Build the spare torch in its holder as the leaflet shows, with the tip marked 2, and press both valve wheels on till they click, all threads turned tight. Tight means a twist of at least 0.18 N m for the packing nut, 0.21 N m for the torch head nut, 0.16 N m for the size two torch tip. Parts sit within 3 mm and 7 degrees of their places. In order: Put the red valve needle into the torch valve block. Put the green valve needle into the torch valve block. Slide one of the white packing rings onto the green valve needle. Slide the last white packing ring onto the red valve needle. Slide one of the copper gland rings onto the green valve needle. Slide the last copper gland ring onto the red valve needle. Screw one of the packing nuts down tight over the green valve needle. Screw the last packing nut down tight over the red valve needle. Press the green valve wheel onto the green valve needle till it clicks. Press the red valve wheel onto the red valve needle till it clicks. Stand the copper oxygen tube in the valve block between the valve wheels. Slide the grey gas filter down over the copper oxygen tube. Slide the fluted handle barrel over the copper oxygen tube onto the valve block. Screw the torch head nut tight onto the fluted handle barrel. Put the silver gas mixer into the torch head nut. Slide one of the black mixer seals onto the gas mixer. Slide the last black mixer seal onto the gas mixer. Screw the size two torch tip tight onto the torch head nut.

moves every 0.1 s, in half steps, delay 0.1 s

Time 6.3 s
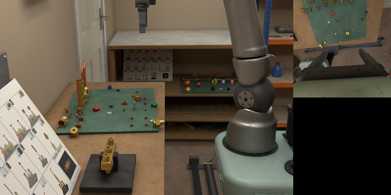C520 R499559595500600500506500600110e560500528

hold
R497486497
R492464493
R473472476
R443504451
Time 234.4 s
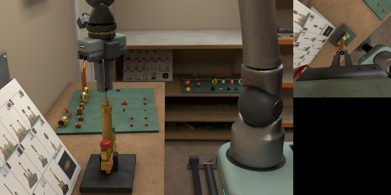C520 R475573472500600500574500567014e563498486

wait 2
R500510503
R501520502
R500528500
R500532500
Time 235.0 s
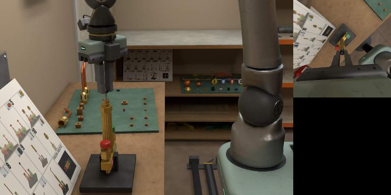C520 R475575472499600500574501567014e562498485

R500532500
R500528500
R500520500
hold
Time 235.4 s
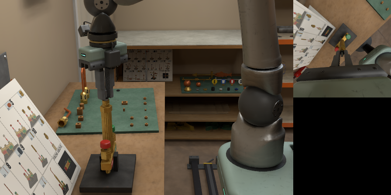C520 R475578472499600500574501567014e562498485

R500518500502500499500
hold
R500516500
R500510500
R501504502500500500500
R501502502
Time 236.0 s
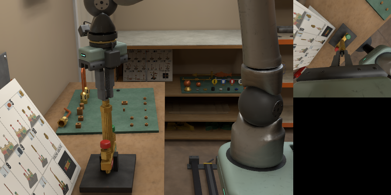C520 R475578472499600500574501567014e562498485

R501502502500500500510
hold
hold
hold
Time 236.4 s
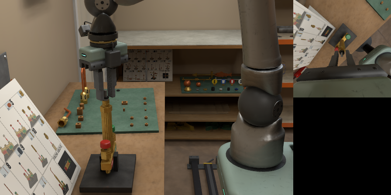C520 R475579472499600500574501567024e562498485

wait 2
R500480500
R500456503
R500432510
R499416518
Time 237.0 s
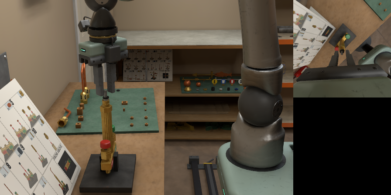C520 R475572473499600500574500567024e564498487

R498402532
R496396547503500500505
R496398559
R497406569
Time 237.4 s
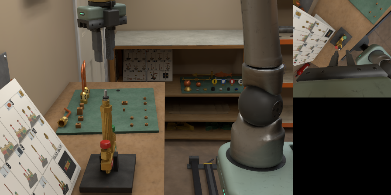C520 R474550481499600501574500567024e565497489

R496428588501500502500
R496452603
R496476616503500500500
R496500619503500500500
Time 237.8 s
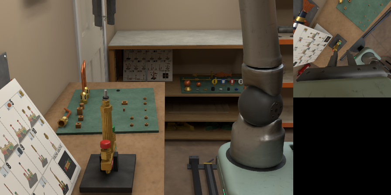C520 R474536502498600502574501567029e562498490

R496516619
R494526617503500503500
R493534616
R496536616e456510502
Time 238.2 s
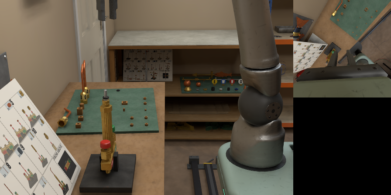C520 R473540528496600503574501567029e556499492

R495536615504502502500e448514506
R496534613
R496534616504500502500
R495536615
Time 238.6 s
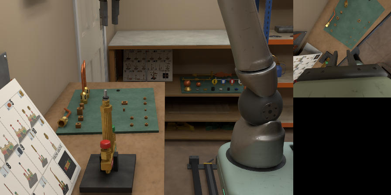C520 R473549557496600505574500567029e543503495

R495536615503500503500
R496536616503500503500
R497536615504500502500
R495536615504500502500
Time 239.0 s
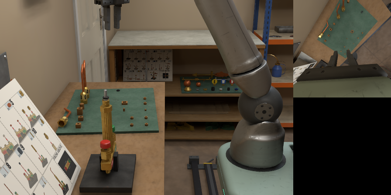C520 R473555579494600506574500567029e531510507

R495540612
R495548609503500503500
R494558605
R496566601503500503500
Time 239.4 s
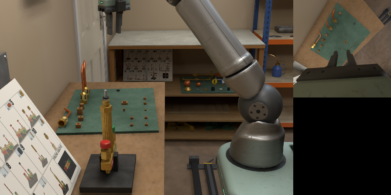C520 R472565604493599508574500567029e522522525

R494576592e474560567
R495584581504500502500
R494596569
R498602561
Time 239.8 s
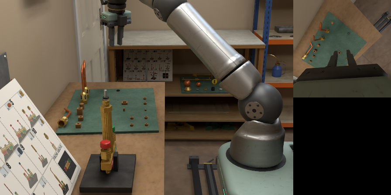C520 R471586625492599509574500567029e518535540

R496608552503500503500
R495610545
R496608539
R496602537
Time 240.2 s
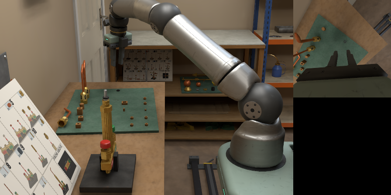C520 R471610636491599510574500567029e515547548

R494584525
R496564514
R497536505
R498514504
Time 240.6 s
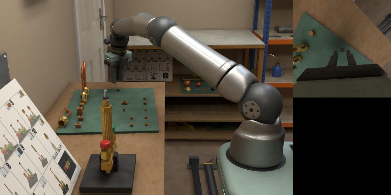C520 R470624639491599510574500567029e514554553

R500504500
hold
R500498500
hold
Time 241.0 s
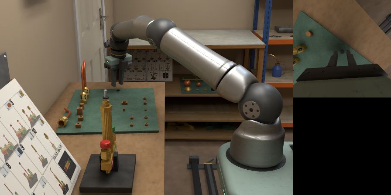C520 R470625639491599510574500567029e514555553

R500502500
R500510503e495510497
R500518503
R498526504
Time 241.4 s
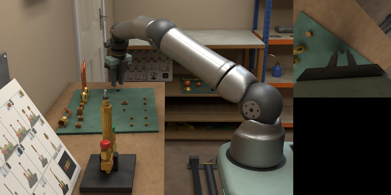C520 R470627640491599510574500567029e513556553

R497526503
R498518501
R498506501
hold
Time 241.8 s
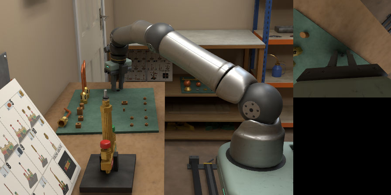C520 R470631640491599510574500567029e513559554

hold
R502500499500500500471
hold
hold
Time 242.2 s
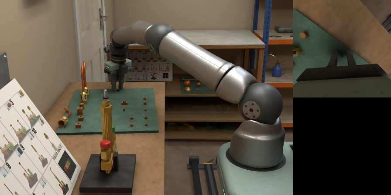C520 R470631640491599510574500567014e513558553

hold
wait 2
R500482500
R501460494
R502440470500504500500
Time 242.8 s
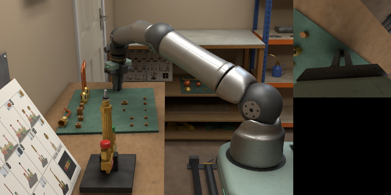C520 R470627640491599510574500567014e513556553

R502432442500506500500
R504430415502508499500
R505436398499510498500
R505444388499512498500
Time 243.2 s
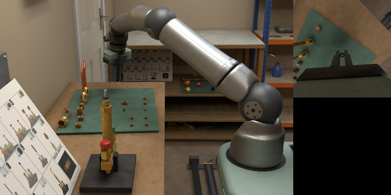C520 R470614626491599511577500563014e513537536

R507450387499516498500e509426396
R507454384499516498500e514436396
R506456383499516498500
R506456383499518498500
